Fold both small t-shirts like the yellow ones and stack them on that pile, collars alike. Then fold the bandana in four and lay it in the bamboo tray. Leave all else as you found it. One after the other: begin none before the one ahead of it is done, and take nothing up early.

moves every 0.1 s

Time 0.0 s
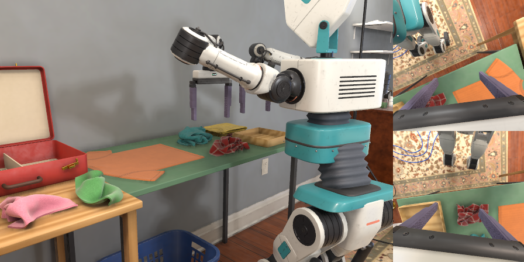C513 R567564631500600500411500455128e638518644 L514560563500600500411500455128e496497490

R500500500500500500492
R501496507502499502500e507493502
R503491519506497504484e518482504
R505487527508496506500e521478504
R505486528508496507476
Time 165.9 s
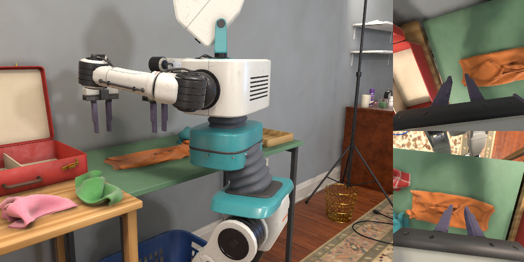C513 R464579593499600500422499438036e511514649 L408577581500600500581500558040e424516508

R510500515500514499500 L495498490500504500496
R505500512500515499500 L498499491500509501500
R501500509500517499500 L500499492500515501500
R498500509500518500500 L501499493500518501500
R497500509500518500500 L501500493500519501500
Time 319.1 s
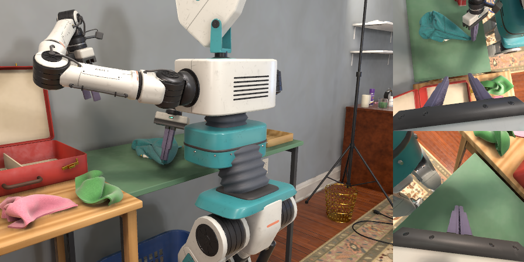C513 R470601563480594473404486523001e529539641 L409541550517597516568500427060e406513475

R501504496
hold
R500500500500500499500
hold
hold
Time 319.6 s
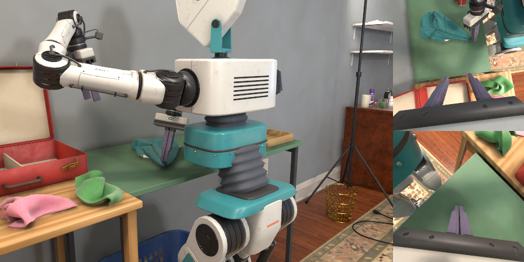C513 R470601562480594473404487523001e528540641 L409541550517597516568500427060e406513475

hold
R501505498
R501510496500500500514
R502507495500500500509
R501502497500500500519
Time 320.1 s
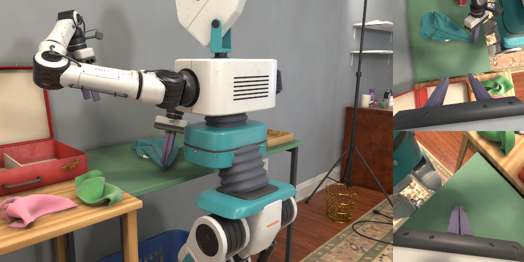C513 R470604561480594473404486523005e527541640 L409541550517597516568500427060e406513475

R501499497
R501498498500500500515
R501497499
R500495499500501500507 L501501500
R501491501500502499500 L502502501
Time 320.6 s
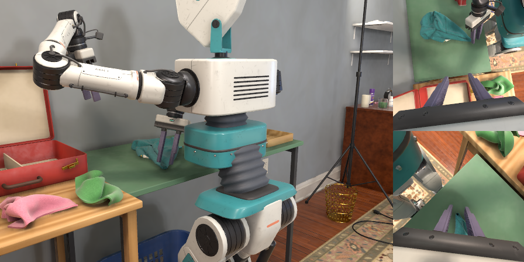C513 R471602560480594473404487524037e527541640 L409541550517597516568500427060e406513475

R502486504501504498508 L503502503
R504478509501506497500 L505504505
R505471511501506497507 L508506507500500499500
R506468514501505497500 L510507509
R507467516501505497508 L511507510e500496503
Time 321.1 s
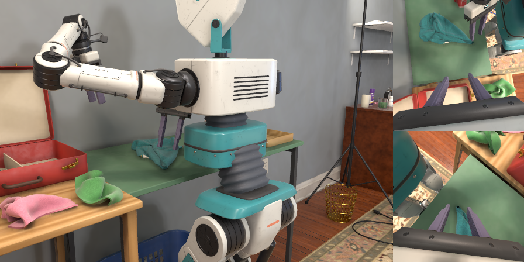C513 R473588566482596476406491533060e528533642 L413544554518597516568500426060e406513477

R507469517501505497500 L511507510e500496503
R506472517502506497504 L511506509501500500503e499500504
R505476517501507497500 L510506510
R504480518500507498505 L510505510501500498505
R504482521500508498500 L510505510502500497500
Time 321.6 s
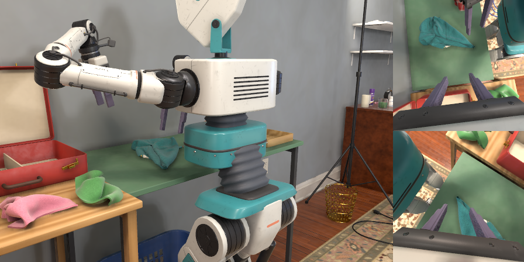C513 R476574576484597480411494544069e534524645 L419547559519597517568499427065e405513479

R503482522500508498504 L510505510502499498503
R501482523500508498500 L510505511502499498500
R501483525501508498504 L510505512502500498503
R500484527501508498500 L510505512502501498500
R499485529500508499504 L510505512502500498503
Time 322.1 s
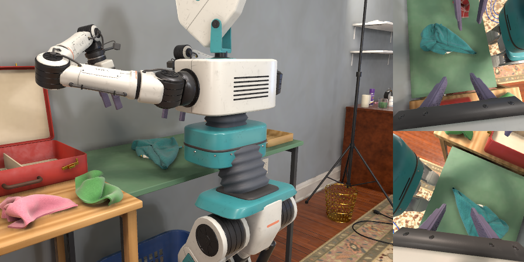C513 R477565588484597482417497556077e541519648 L424550565522595520568500427071e404514482

R499486531500508499500 L511505512502500498500
R499487532500508498505 L511504513502500498503
R498488533500508498500 L511504513502500498500
R497489535501508499504 L511505514502500498500
R497490536501508499500 L512505515502500497500
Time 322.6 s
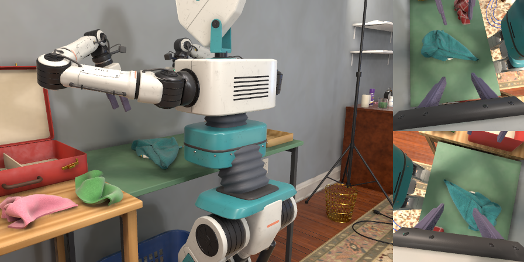C513 R476558608484598485428499569090e549517651 L431553573526593524568500427077e404514486

R497492534500507499500 L511504514502500498500
R498496522500504499500 L507502508502500499500
L503501502501500499503
R500500500
hold
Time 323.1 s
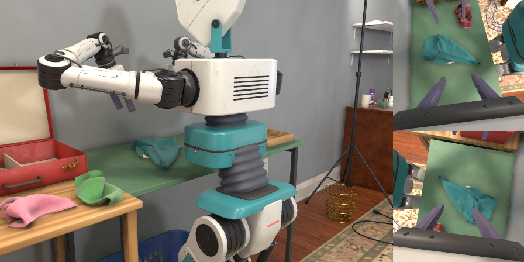C513 R475556615485598485432500573090e551516651 L433554576528592526568500427080e403515488

hold
hold
hold
R495504498502494499494
R490509497503487499488
R489512496503485499500
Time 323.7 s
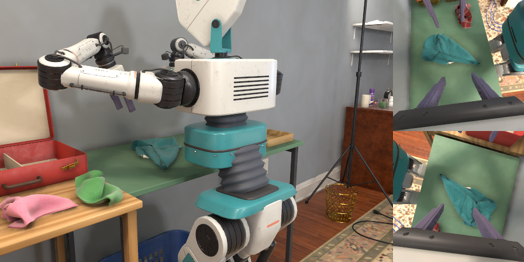C513 R472558614487598486423499564090e548517650 L433554576528592526568500427080e403515488

R490513497504485499483
R490514497504484499500
R490514497503484499494
R490516497503485499500
R491517497504485499494
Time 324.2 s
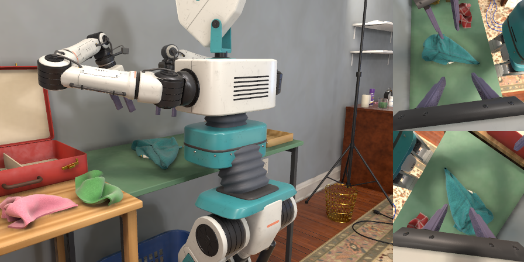C513 R467567613493599490408498539061e539519648 L433554576528592526568500427080e403515488

R491518498504484499500
R491518498503484499495
R492519498503485499500
R493520498504485499494
R492520498504485499500
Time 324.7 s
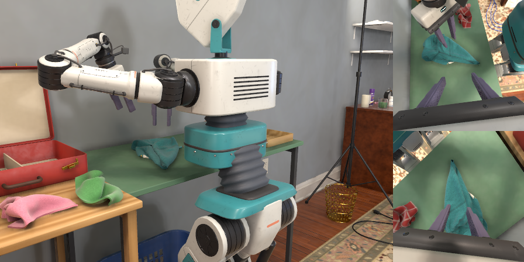C513 R463577612498600496400498509050e533523645 L433554576528592526568500427080e403515488

R493520499504485499494
R493521499503485499500
R493522499503485499500
R494523499502488500500
R495525499501491500500
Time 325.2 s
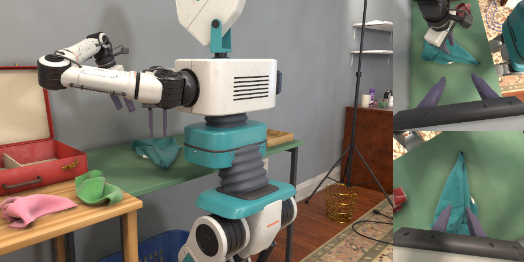C513 R459590611500600500401500483044e528528642 L433554576528592526568500427080e403515488

R495526500500492501500
R495528500500492500497
R495529500500493500500
R496528500500494500500
R498518500500496501497
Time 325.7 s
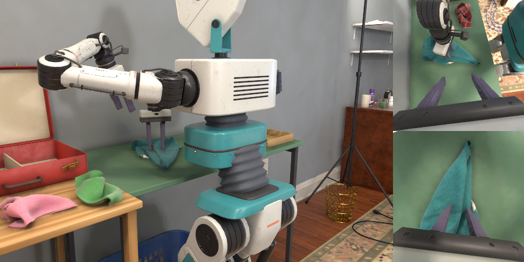C513 R457604611500600500405500470041e526535640 L433554576528592526568500427080e403515488

R499506500500498501497
hold
hold
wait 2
R501500500500500500490
R501500500500500500490
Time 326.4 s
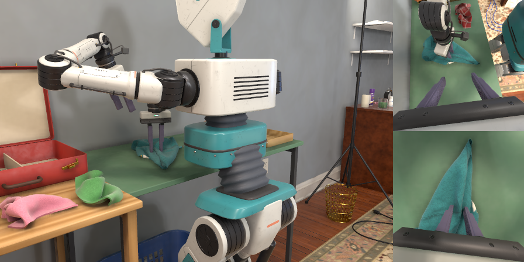C513 R457605611499600500405499469031e526536640 L433554576528592526568500427080e403515488

R501500500500500500493
R501500500500500500490
R501500501500500500490
R501500501500500500490
R502500500500500500490
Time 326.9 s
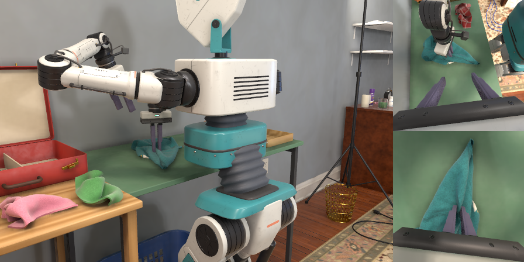C513 R457605611499600500405499469013e527536641 L433554576528592526568500427080e403515488

R502500500500500500494
R501500501500500500495
R501500501
hold
hold
